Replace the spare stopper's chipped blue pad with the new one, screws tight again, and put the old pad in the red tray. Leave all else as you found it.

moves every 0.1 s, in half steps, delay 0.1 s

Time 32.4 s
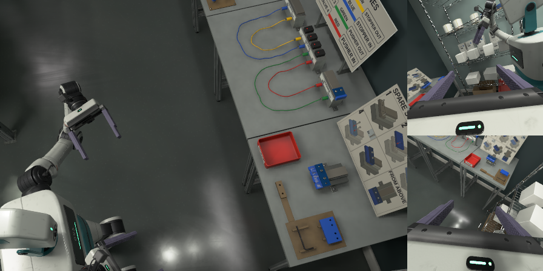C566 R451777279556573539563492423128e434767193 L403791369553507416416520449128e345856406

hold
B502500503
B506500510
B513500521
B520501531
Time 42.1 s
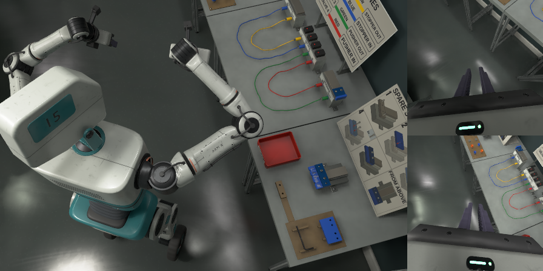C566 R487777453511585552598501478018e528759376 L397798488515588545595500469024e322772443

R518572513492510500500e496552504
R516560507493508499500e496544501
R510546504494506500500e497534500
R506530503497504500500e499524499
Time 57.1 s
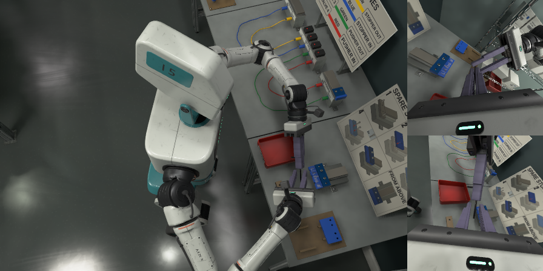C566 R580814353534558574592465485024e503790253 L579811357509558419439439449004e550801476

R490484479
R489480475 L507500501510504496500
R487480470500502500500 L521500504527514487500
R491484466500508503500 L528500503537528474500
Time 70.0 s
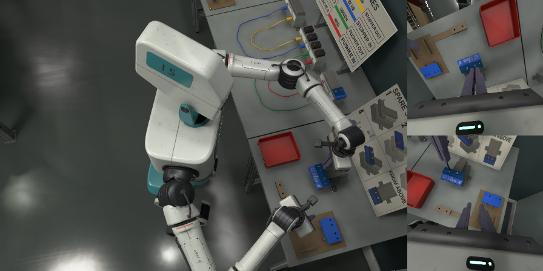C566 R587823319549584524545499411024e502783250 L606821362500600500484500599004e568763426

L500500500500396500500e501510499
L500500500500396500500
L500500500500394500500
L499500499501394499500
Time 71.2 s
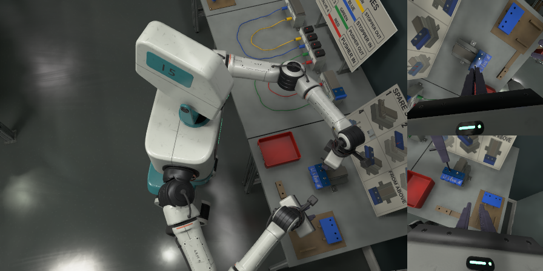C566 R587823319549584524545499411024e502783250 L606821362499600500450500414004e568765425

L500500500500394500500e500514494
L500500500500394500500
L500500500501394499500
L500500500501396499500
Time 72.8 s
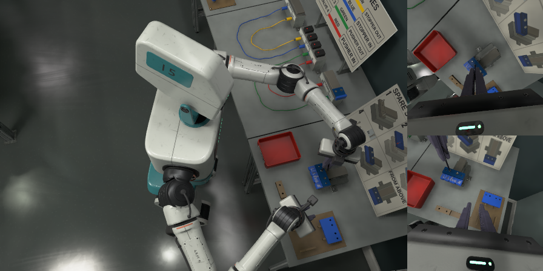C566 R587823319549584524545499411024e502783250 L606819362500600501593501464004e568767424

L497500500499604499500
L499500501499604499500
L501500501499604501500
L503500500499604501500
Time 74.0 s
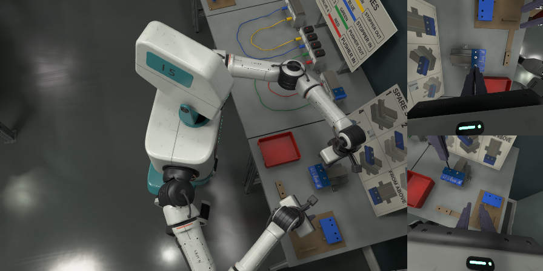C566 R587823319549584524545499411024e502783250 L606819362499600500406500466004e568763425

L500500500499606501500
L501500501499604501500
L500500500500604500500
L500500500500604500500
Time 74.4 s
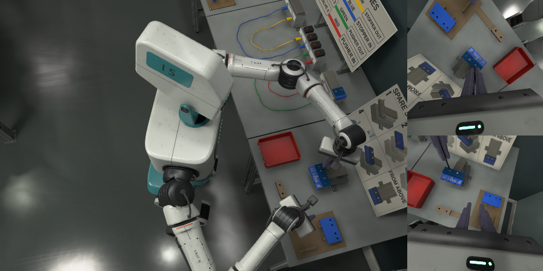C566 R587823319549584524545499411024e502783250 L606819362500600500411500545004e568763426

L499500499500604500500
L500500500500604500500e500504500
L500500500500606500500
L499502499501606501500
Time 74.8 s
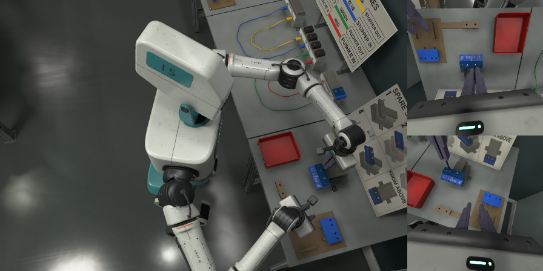C566 R587823319549584524545499411024e502782250 L606819362500600500471500596004e568763426

L500504500501598501500
L500506500500560500500
L500508500
L500506500500502500500
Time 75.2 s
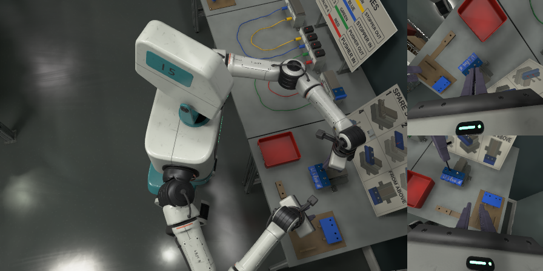C566 R587823319549584524545499411024e502782250 L606820361500600501537500593004e568762425

L500504500
hold
hold
L500500500500454500500
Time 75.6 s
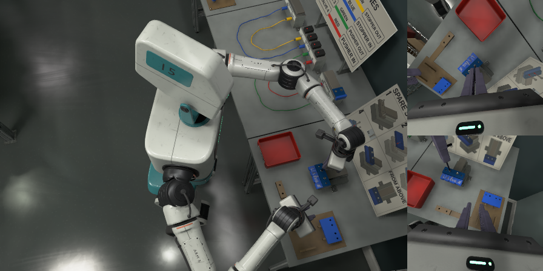C566 R587823319549584524545499411024e502782250 L606821362500600501537499593004e568763425

L500500500500410500500
L500500500500396500500
L500500500500396500500
L500500500500396500500
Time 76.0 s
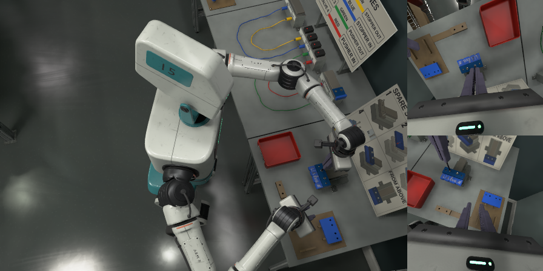C566 R587823319549584524545499411024e502782250 L606821362499600501484499599004e568763425

L500500500500394500500
L500500500500394500500
L499500499501394499500
L499500499501394499500e500508500
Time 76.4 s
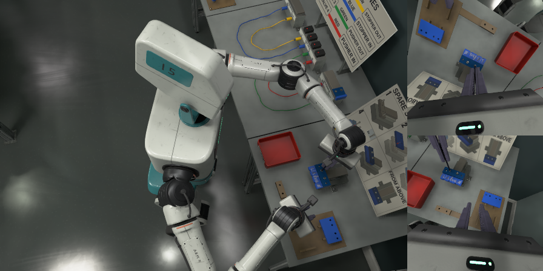C566 R587823319549584524545499411024e502782250 L606820362499600500417499556004e568763425

L500500500499394499500
L500500500499394499500
R501498501 L500500500500394500500
L500500500500394500500
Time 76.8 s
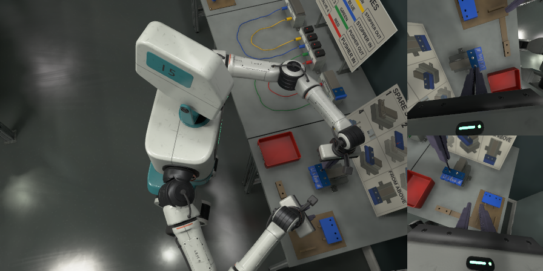C566 R587823319549584524545499411024e502783250 L606820362500600500403500477004e568765426

L500500500501394499500
L500500500501396499500
L500500500501396499500
L500500500500394500500e500512494
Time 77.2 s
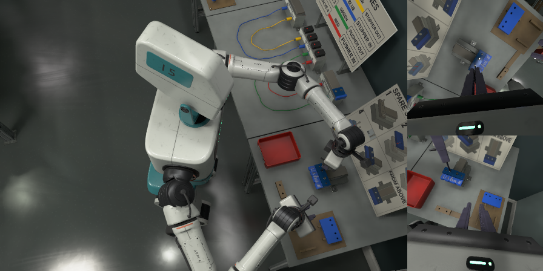C566 R587823319549584524545499411024e502783251 L606820362500600500450500414004e568765425

L500500500500394500500
L500500500501394499500
L500500500501394499500
L500500500500394500500
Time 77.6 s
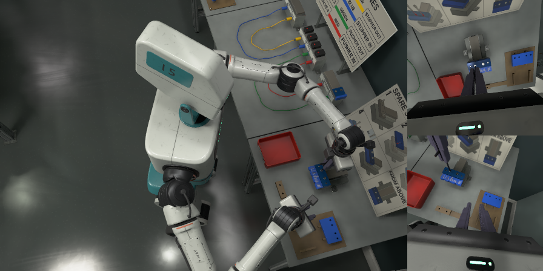C566 R587823319549584524545499411024e502782251 L606820362500600500529500404004e568767425

L500500500500394500500
L500500500501394499500
L501500499503394500500
L500500500500394500500
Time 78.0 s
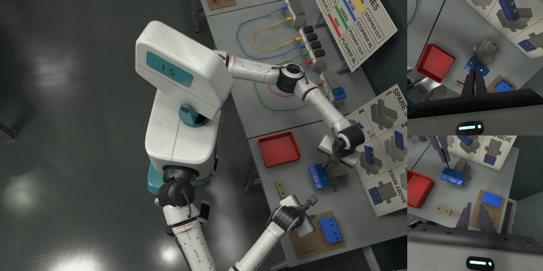C566 R587823319549584524545499411024e502782251 L606820362500600500590500456004e568768425

L500498500500402500500
L500494500500446500500
L500488500500498500500
L500488500500550500500
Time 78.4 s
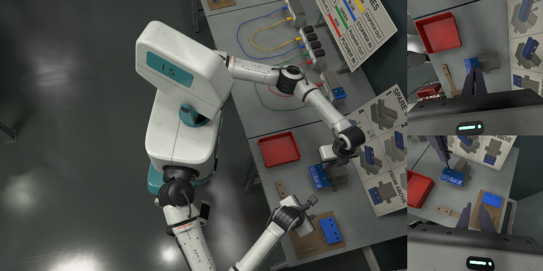C566 R587823319549584524545499411024e502782251 L606820362499600501598500519004e568769424

L499496501500586500500
L500500500499602501500
L500500500499604501500
L499500499500604500500
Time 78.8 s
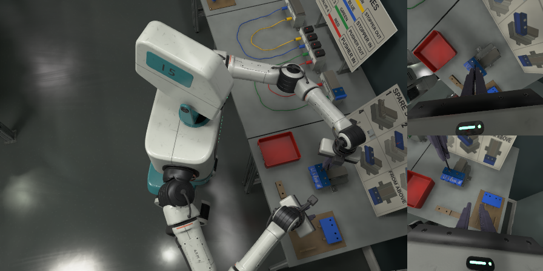C566 R587823319549584524545499411024e502782251 L606819362499600501593501463004e568767424

L500500500499604499500
L501500501499604501500
L501500501499604501500
L500500497500604500500
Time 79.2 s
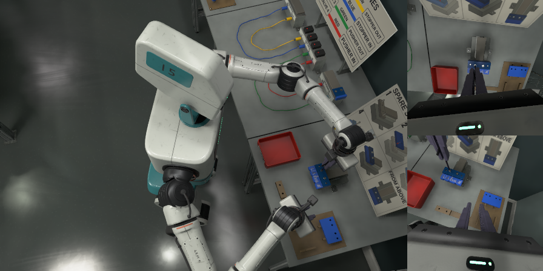C566 R587823319549584524545499411024e502782251 L606819362499600500538501408004e568765425

L499500499500604500500
L500500500500606500500
L500500503497606500500e503504503
Re499498499 L501500501499604501500
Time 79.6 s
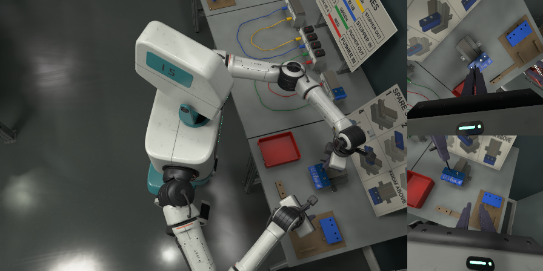C566 R587823319549584524545499411024e502782251 L606819361500600501459501409004e568764425

L500498500500604500500
L499498499500604500500
L501502501499604501500
L501500501499604501500
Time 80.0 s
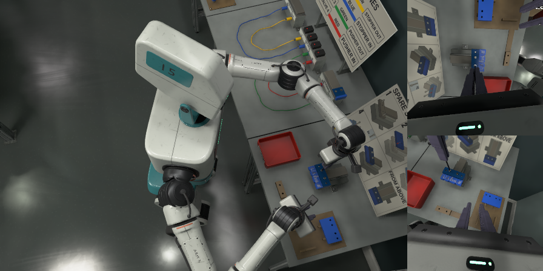C566 R587823319549584524545499411024e502782250 L606819362500600501406500467004e568764425

L500500500500604500500
L500498500500606500500
L500500500500606500500
L500500500500604500500
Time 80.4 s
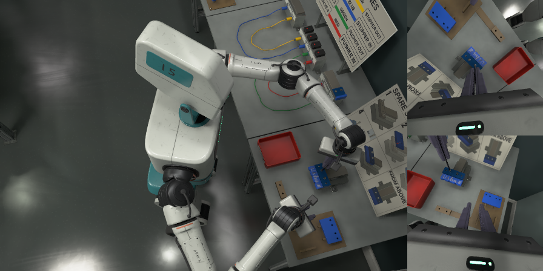C566 R587823319549584524545499411024e502782250 L606819362500600500411500545004e568763425

L500500500500604503500
L500500500500604503500
L500500500500604500500
L500502500499606499500e501508501
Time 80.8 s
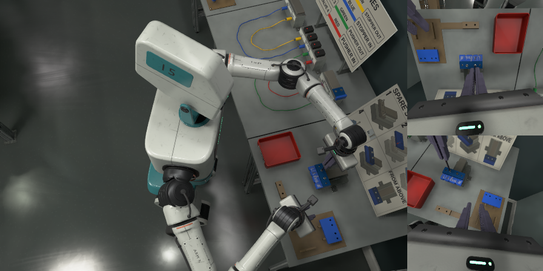C566 R587823319549584524545499411024e502782250 L606819362499600500471499596004e568762425

L500504500500598500500
L500506500500560500500
L500508500500520500500
hold
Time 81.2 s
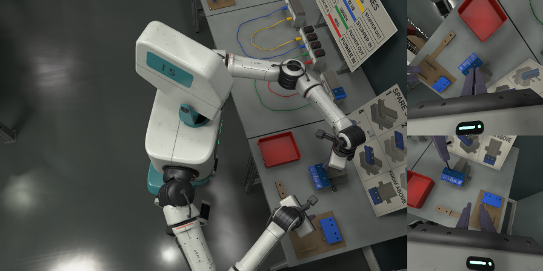C566 R587823319549584524545499411024e502782250 L606819362500600500536500593004e568763425

hold
hold
L500500500500454500500
L500500500500410500500
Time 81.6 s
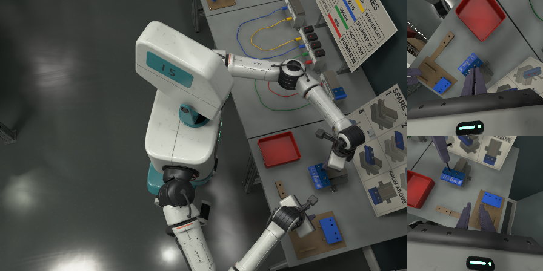C566 R587823319549584524545499411024e502782250 L606820362500600500537500593004e568763425

L500500500500396500500
L500500500500396500500
L500500500500394500500
L499500499501394499500
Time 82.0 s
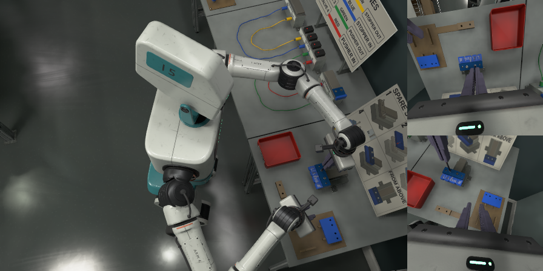C566 R587823319549584524545499411024e502782250 L606820362499600500464500593004e568764425

L499500499501394499500
L500500500500396500500
L501500501499396501500
L500500500500394500500
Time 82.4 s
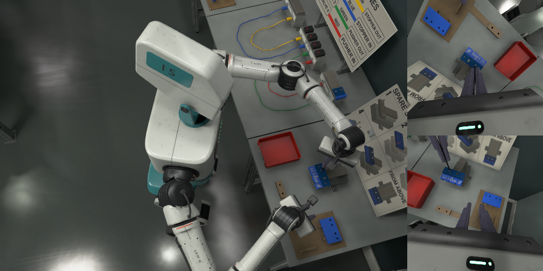C566 R587823319549584524545499411024e502782250 L606820362500600501408499538004e568764425

L500500500501394499500
L500500500501394499500
L500500500501394499500
Re501500501 L500500500501394499500e500510500
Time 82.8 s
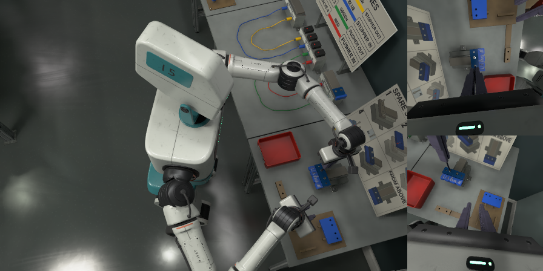C566 R587823319549584524545499411024e502782250 L606820362499600501409499458004e568764425

L500500500501394499500
L500500500501394499500
L500500500501394499500
L500500500501394499500
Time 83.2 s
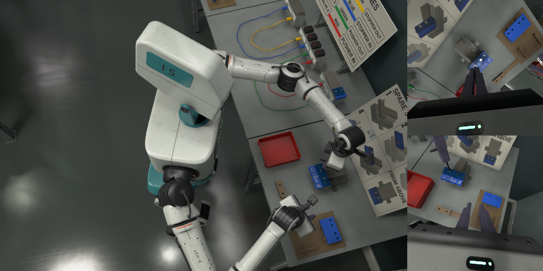C566 R587823319549584524545499411024e502782250 L606820362499600501468500405004e568766425

L500500500501394499500
L500500500501394499500
L500500500501394499500
L501500501500394500500
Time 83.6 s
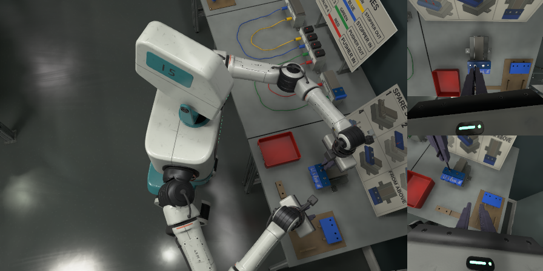C566 R587823319549584524545499411024e502782250 L606820362500600501548501412004e568767424

L501500501500394500500
L500500500501394499500e499510496
L500500500501396499500
L500500500501404499500
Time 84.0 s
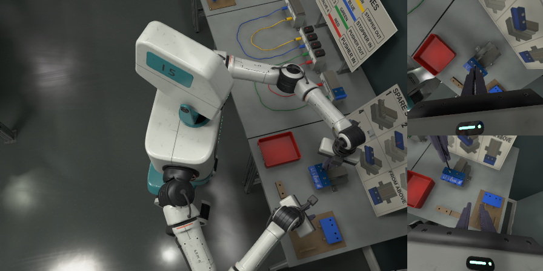C566 R587823319549584524545499411024e502782250 L606820362500600500597501475004e568768424

L500494500500444500500
L500488500500496500500
L500488500500550500500
L497496500500588500500
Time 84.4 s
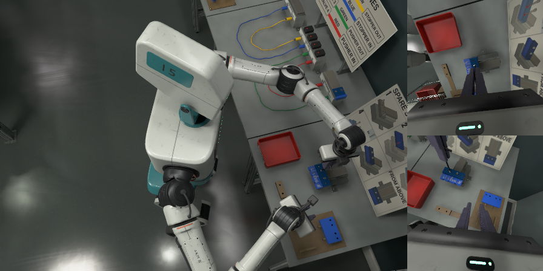C566 R587823319549584524545499411024e502782250 L606819362500600501599500516004e568768424

L500500500499602501500
L501502501499604501500
L500502500500604500500
L500500497500604500500
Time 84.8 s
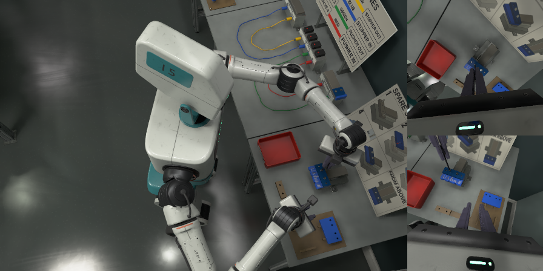C566 R587823319549584524545499411024e502782250 L606819362499600500584501446004e568767424

L500498500499604501500
L500498500499604501500
L499500501499604499500
L500500500500604500500
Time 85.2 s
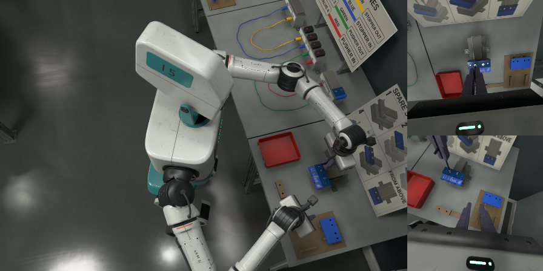C566 R587823319549584524545499411024e502783250 L606818362499600500519501402004e568765424

L501500501499604501500
L500500500499606501500
L500500500500606500500
L500500500500604500500
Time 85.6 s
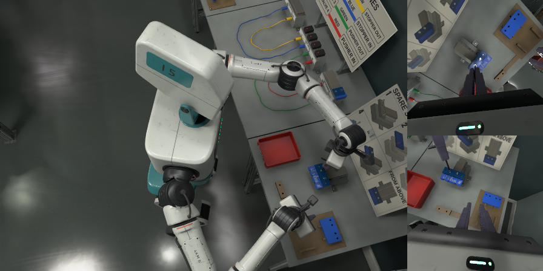C566 R587823319549584524545499411024e502783250 L606819362499600500442500419004e568764425

L500500500499604501500
L501500501499604501500
L501500501500604500500e500504500
L500500500500604500500
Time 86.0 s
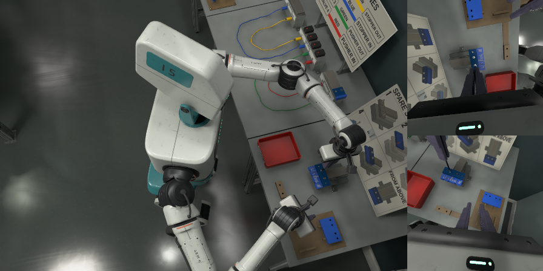C566 R587823319549584524545499411024e502783250 L606819362499600500401499486004e568763425

L499500499500606500500
L500498500500606500500
L501498501499604501500
L500500500499604501500
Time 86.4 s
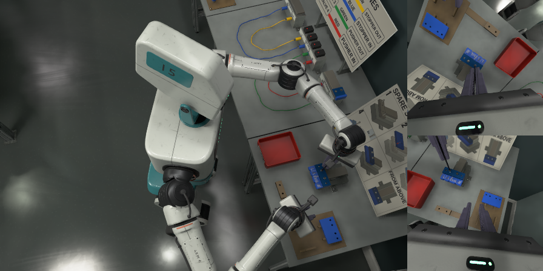C566 R587823319549584524545499411024e502782250 L606818362500600500422500563004e568763425

L500502500500604500500
L500500500500604500500
L500502497501606501500
L500504500500598500500
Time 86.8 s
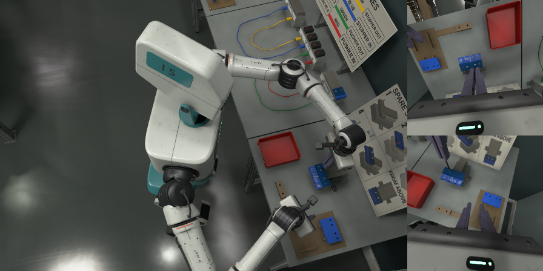C566 R587823319549584524545499411024e502782250 L606818362500600500491500600004e568762426

L500506500500560500500
L500508500500520500500
L500506500
hold
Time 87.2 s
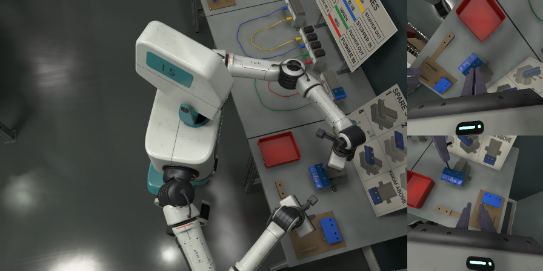C566 R587823319549584524545499411024e502782250 L606820362499600501538500593004e568762425

hold
L500500500500454500500
L500500500500410500500
L500500500500396500500
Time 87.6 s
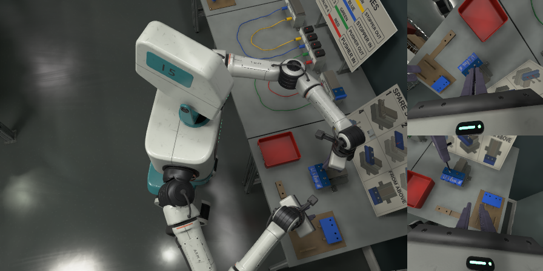C566 R587823319549584524545499411024e502782250 L606820362500600500524500597004e568763425

L500500500500396500500
L500500500500394500500
L500500500500394500500e501510499
L499500499501394499500
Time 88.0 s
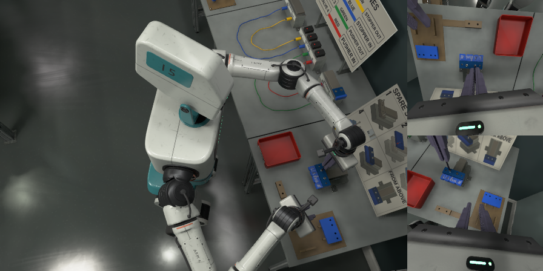C566 R587823319549584524545499411024e502782250 L606820362499600500446499584004e568763425

L499500499501394499500
L500500500500396500500
L500500500499396499500
L500500500499394499500
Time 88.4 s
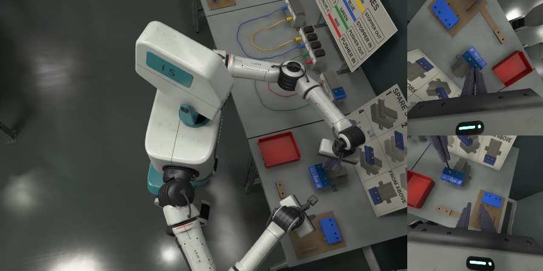C566 R587823319549584524545499411024e502782250 L606820362499600501402499519004e568764425

L500500500500394500500
L500500500500394500500
L500500500501394499500
L500500500501394499500
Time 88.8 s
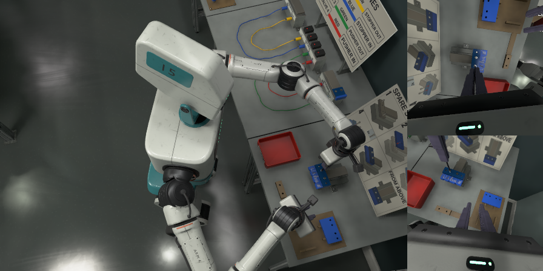C566 R587823319549584524545499411024e502782250 L606820362499600500419500441004e568765425

L500500500500394500500
L500500500500394500500e500512494
L500500500501394499500
L500500500501394499500
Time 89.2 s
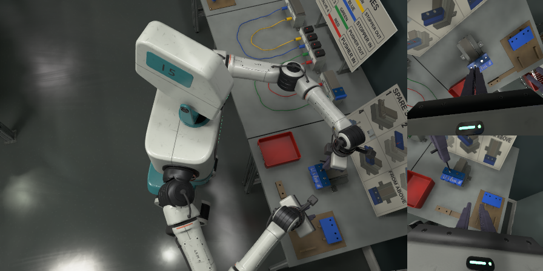C566 R587823319549584524545499411024e502782250 L606820362499600500488500401004e568766425

L500500500500394500500
L500500500500394500500
L501500499503394500500
L501500499503394500500
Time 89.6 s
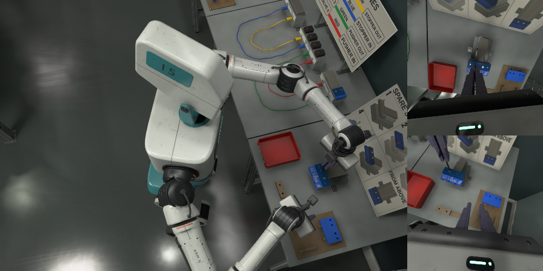C566 R587823319549584524545499411024e502782250 L606820362500600500565500424004e568768425

L500500500501394499500
L499500501499396499500
L500500500500404500500
L501494499501444501500
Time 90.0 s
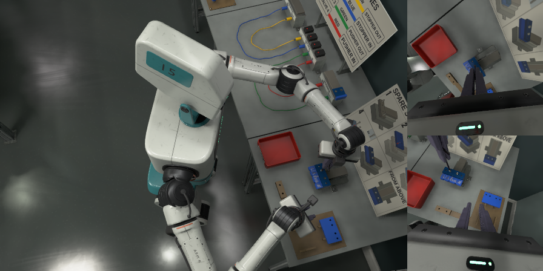C566 R587823319549584524545499411024e502782250 L606820362500600500600500495004e568769424

L500488500500496500500
L499490501499544499500
L499498501500578500500
L500500500500592500500
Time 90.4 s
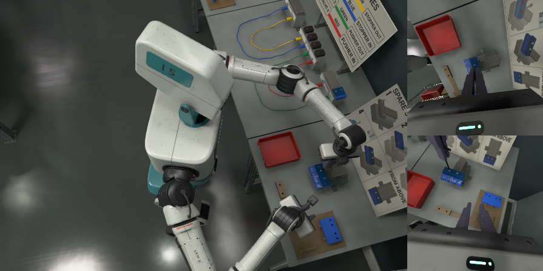C566 R587823319549584524545499411024e502782250 L606818362500600500600500504004e568768424

L501500499499592501500
L501502501499592501500
L499504499500586500500
L500506500500552500500
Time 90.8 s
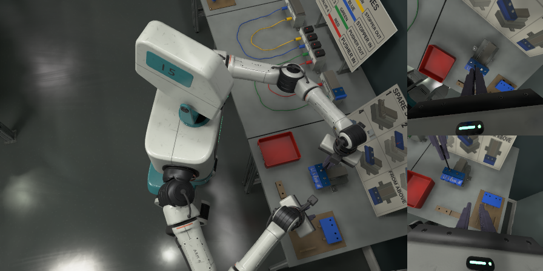C566 R587823319549584524545499411024e502782250 L606818362499600500578501438004e568766424

L500508500500518500500
hold
L500502500
hold
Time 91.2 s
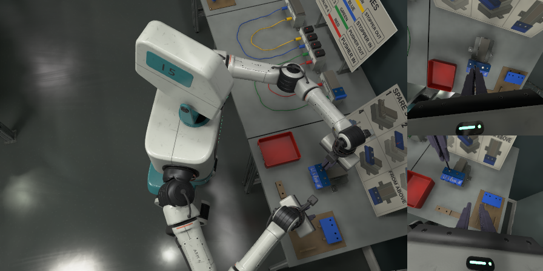C566 R587823319549584524545499411024e502782250 L606820362499600501561501421004e568767424

hold
L500500500500458500500
L500500500500416500500
L500500500500404500500e500512494
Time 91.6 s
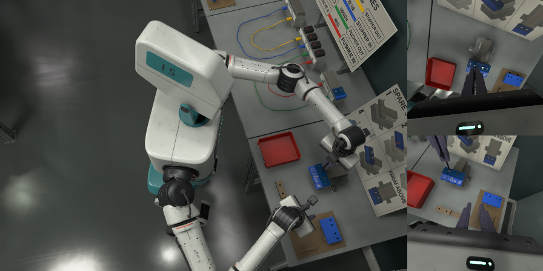C566 R587823319549584524545499411024e502782250 L606820362499600500571501430004e568767424

L499500499501404499500
L500500500501402499500
L500500500500410500500
L499500501500444500500
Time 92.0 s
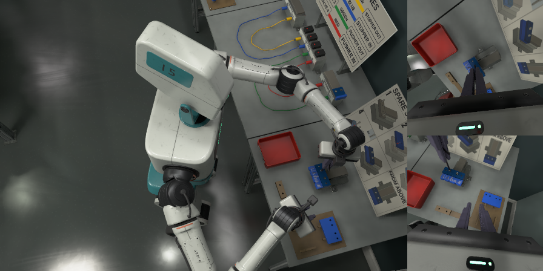C566 R587823319549584524545499411024e502782250 L606820361500600501600500497004e568769424

hold
L500500500
hold
L500498500
